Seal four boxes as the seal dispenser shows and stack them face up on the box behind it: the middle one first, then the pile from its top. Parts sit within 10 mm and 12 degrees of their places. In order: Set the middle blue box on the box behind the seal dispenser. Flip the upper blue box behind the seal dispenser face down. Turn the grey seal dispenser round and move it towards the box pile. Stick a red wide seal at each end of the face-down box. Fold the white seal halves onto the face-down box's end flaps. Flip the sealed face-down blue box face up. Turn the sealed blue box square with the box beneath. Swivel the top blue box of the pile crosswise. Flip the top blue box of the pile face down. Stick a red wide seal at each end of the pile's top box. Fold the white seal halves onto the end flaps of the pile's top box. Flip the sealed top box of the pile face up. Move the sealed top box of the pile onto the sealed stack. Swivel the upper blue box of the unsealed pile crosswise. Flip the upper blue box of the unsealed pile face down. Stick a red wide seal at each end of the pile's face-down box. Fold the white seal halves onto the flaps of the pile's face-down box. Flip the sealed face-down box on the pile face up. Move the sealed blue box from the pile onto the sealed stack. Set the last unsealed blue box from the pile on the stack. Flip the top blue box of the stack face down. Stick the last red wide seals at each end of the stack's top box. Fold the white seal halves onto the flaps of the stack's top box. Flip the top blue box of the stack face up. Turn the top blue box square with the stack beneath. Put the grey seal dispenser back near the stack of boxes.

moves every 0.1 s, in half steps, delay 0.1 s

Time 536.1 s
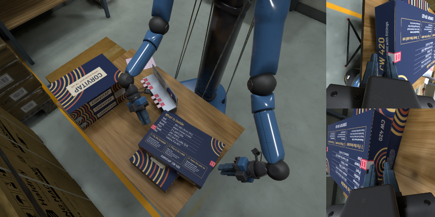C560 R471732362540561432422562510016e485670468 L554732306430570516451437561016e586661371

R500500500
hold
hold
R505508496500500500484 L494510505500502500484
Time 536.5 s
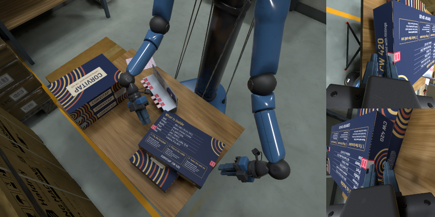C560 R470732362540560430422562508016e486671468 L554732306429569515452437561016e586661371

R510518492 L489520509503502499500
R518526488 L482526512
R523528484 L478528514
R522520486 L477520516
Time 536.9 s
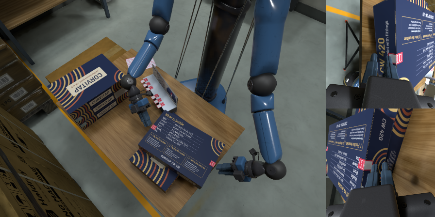C560 R473736360540560430422562508000e485669465 L551736308429569516452437561010e584661371

R518508488 L481508514
R513500492 L488500511
R512494494 L489496509
R512486494500498500500 L489488509
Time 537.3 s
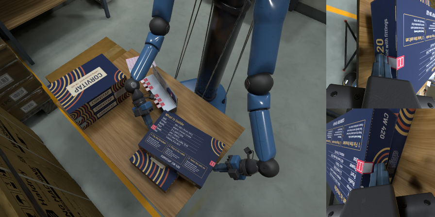C560 R476738358539560430422561509000e486669464 L548738310430570515451438561000e583663373

R509478494 L489480509
R509474494 L489480512
R511478495 L490482510
hold
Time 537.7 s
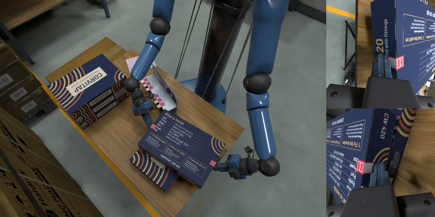C560 R476735358539561431421560509000e487670466 L548734310430570515451438561000e583664376

hold
hold
hold
R511492495 L490498510
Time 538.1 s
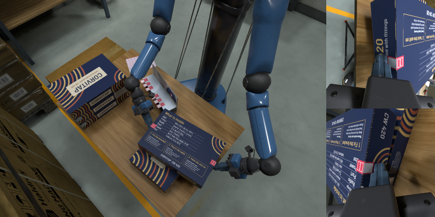C560 R476735358539561431421560509000e487670466 L548734310430570515451438561000e583664376

R508490496 L488496511
R499486502500496493500 L478490519509504504500
R484478509505496486500 L463482526518506505500
R466466518508494478500 L446470536529506508500
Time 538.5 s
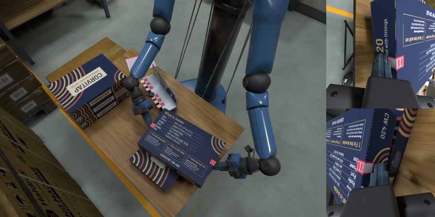C560 R474733359541561432422562510000e485669465 L546732311430569518452436559000e582664375

R455456527512492472500 L434460542538508509500
R450450531513492470500 L429456546539508510500
R450450534513494470500 L429454546539506510500
R452450535513496470500 L431454547540506508500
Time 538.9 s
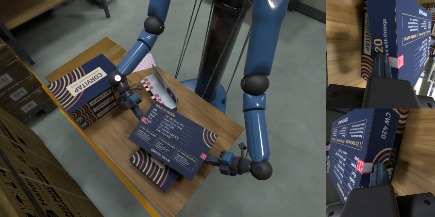C560 R462725366555559440435575514000e475666462 L534725318428559537457420543000e578662371

R453448536514498469500 L434452547540504508500
R455448537514498469500 L435452545540502508500
R456450535513498470500 L436452543540502508500
R459450535513500470500 L439452543540502508500
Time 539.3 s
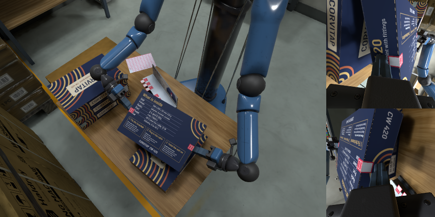C560 R451715375567552447452585522000e464660460 L521715327427542553462410518000e573660369

R463452536514502469500 L443454541542500507500
R469452534514504469500 L447454539540498506500
R473452532515504471500 L451454536540498506500
R480454530516506470500 L457456531539498503500
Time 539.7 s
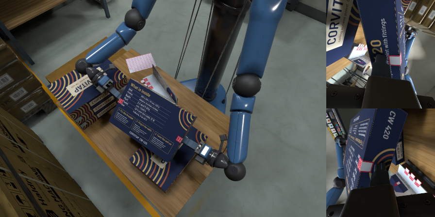C560 R441705383576542451472590533000e455655460 L510706334425522562465407491000e568659369

R485456526514506469500 L462456527540496501500
R491460520514508469500 L467458523539494500500
R496462517517510468500 L471462521537494499500
R503464514515510467500 L479464517538494497500
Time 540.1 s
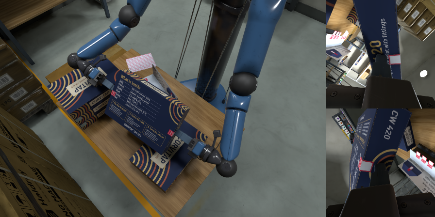C560 R436696389581530450495589545000e451653462 L503697338422504563466414463000e567661372

R506466509517510465500 L485466514538492494500
R509472501518510466500 L489472512537492492500
R512476496518510466500 L492476509536490491500
R513480495518510466500 L495480507534490489500
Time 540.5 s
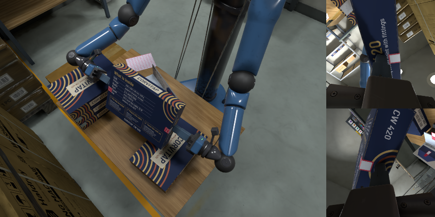C560 R436689391583515446524579557000e451653463 L502691339417492555464432436000e569665378

R514482490517510468500 L499484509535490488500
R512486486517512468500 L501488506533488487500
R511490484520512468500 L504492505533488487500
R511494481522512469500 L507494505532486486500
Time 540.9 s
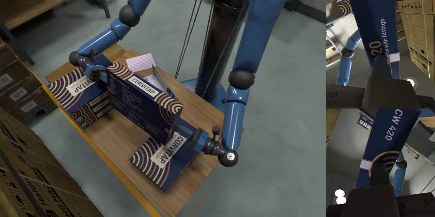C560 R436687390580504441543564563000e452655464 L503689339412489547464452420000e572669386

R510496478522512471500 L508498506532486486500
R509500477522512471500 L511502505532486486500
R508502474522514471500 L513506506531486483500
R508506471524514473500 L513508506531484483500
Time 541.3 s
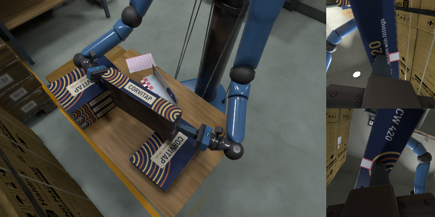C560 R436687386575498433561542567000e455657465 L506690339407491534469477408000e575673395

R510510471524512475500 L514510507530484484500
R510514468525512478500 L515512506530484484500
R510518468526514479500 L515514506530484484500
R513520467528514480500 L517518507530484484500
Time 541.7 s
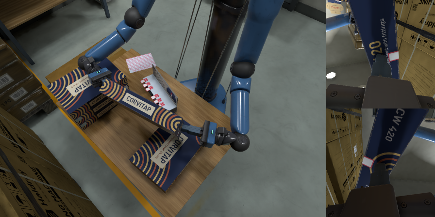C560 R436690380567499426573517566000e458659465 L511693339402497521479503402000e578675405

R514522469529512483500 L517520507530482484500
R514524469529512483500 L517522507530482484500
R517530468529512486500 L518522505530482484500
R519532469530512489500 L518524505529482486500
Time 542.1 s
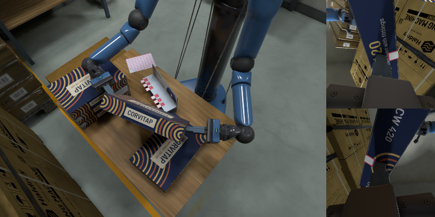C560 R437696373559508420580493559000e462661465 L516699339401507508495527404000e579676414

R520532470531512490500 L518528505527482485500
R522534471530510492500 L518530505529482483500
R524536473532508493500 L519532504529482483500
R527538475532508495500 L518534502529482483500
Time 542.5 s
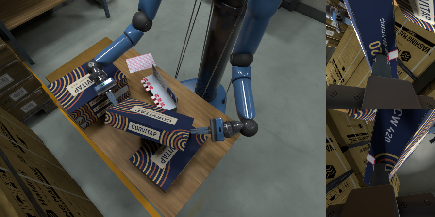C560 R440704367553524419584475547000e466663464 L521706340402519496513547412000e579676421

R528540478531508497500 L517534504529482483500
R529542479531508497500 L518536505529482483500
R531542480533508498500 L520538506528484480500
R532542481532506500500 L519540504528484480500
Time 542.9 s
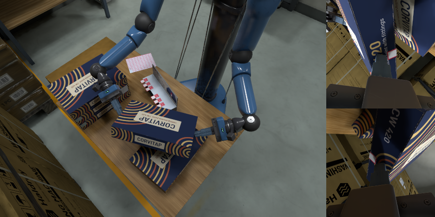C560 R444714362546546424588463531000e470664462 L528715340408537488534562429000e579676425

R534542482532506500500 L519540504528484480500
R536544483533504501500 L519542508528484480500
R536544486534504504500 L519542508528486480500
R537542489532504503500 L519540508526488479500
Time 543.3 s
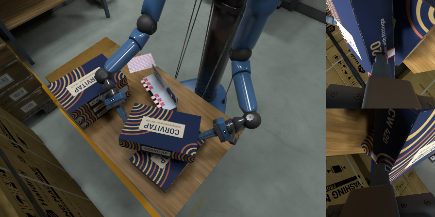C560 R448723359541563434590459518000e472662457 L533724340416552486551567446000e579676427

R537540492529502503500 L517538507525488481500
R531534494520500502500 L510534507518492488500
R522528496510498500500 L501528506509498494500
R514518500504498498500 L497518505
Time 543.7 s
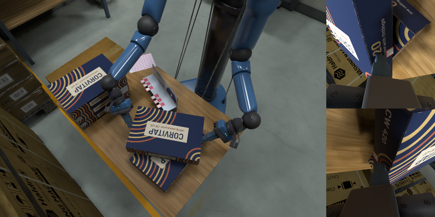C560 R452732357536576446592461507000e472659451 L538732341425565489563567461000e579676426

R507506500 L498508503
R499502502501498496500 L506500502501500503500
R489498505 L516496499
R481494506 L519494496
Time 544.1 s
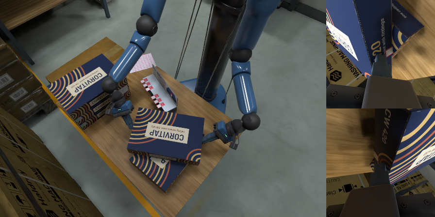C560 R451733358538576447591460508000e471657450 L540734341425565489563567461000e579676425

R481490504 L518490495
R489492502
L503496499
hold
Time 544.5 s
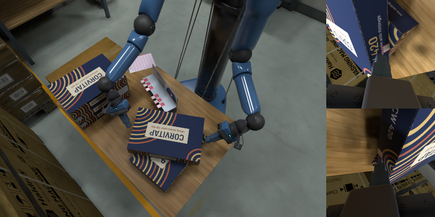C560 R449732358538576447591459508000e469657450 L542732341424565489563567461000e579676424

hold
R499490502498494506500 L501492488498506499500
R497476501498488513500 L498480474493512495500
R502462501497480525500 L492466455486522493500
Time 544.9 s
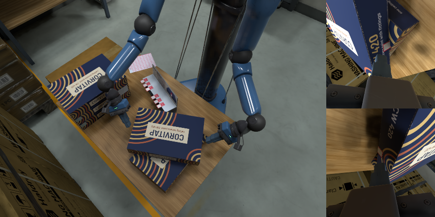C560 R448729359537577448593464512000e470658451 L542730338425566491562565457000e579676421

R511452502498470535500 L483456444481534489500
R530458506499464540500 L470454441480540486500
R547470506498462542500 L456462443479542485500
R564484510498460542500 L442474450479542485500
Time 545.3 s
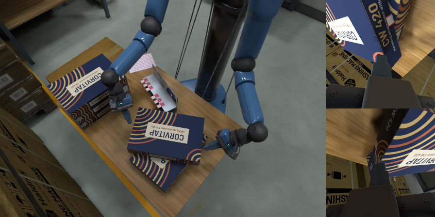C560 R454721360525586455593492536000e479664456 L535721325431572502552551432000e579675404

R575494515499460540500 L430484457479542485500
R582500525500460539500 L423492464480544486500
R585500532500460539500 L420498472481544485500
R586500537500458539500 L419502480481544485500
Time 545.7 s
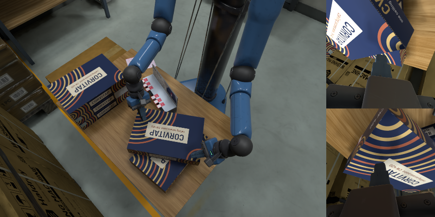C560 R472720364510591460575519563000e491670464 L519720317442580512530535411000e571670388

R584502543500458539500 L418504485483544486500
R581506551500458539500 L419506490483544486500
R581508556499456536500 L420506496483544486500
R575508557501458534500 L427506501485544487500
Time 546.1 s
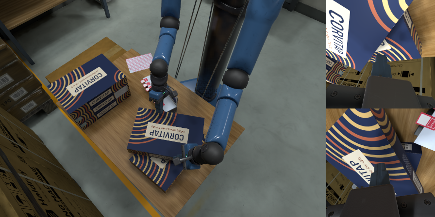C560 R492721377494592460538539584000e500675478 L498721315458589519496520402000e559662376

R566510555503462531500 L436504502486540488500
R549510541501472523500 L453502502490530490500
R531506526500482514500 L470502501492518494500
R514502512501492506500 L484502501497508498500
